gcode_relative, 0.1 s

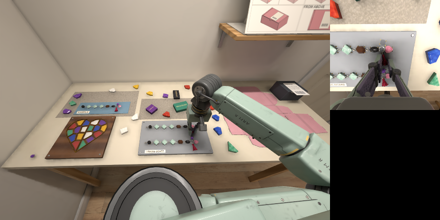R 493 -201 820, 0 0 -100, -18 -98 0, 14. Base. Head -11 49. Camera 233 -15 1289, 65 -13 -75, -20 -98 0

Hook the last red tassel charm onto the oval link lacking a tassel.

G91 G1 X0.6 Y0.4 Z-1.0 A0.0 B0.0 C-0.5 S13.1
